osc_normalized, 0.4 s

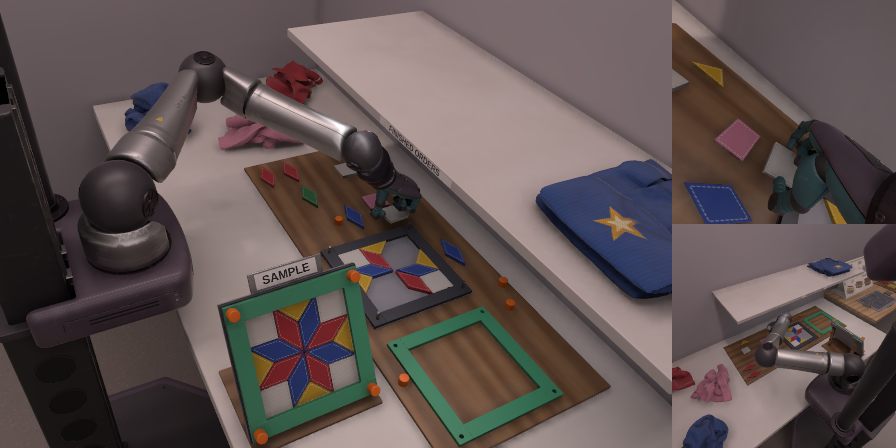R 622 29 31, 0 0 -100, 100 6 0, 27, tips 16 18 107, 16 76 108, 7 44 68, -10 40 60, -21 40 54. Base. Camera -6 -810 851, 38 67 -64, 89 -45 7

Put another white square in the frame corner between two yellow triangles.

[-0.108, -0.390, 0.013, 0.055, 0.009, -0.058, 0.74, 0.000, 0.000, 0.000, 0.000, 0.000, 0.000, 0.000, 0.007, -0.011, -0.006, 0.006, -0.008, -0.004, 0.005, -0.007, 0.000, 0.000, 0.000]
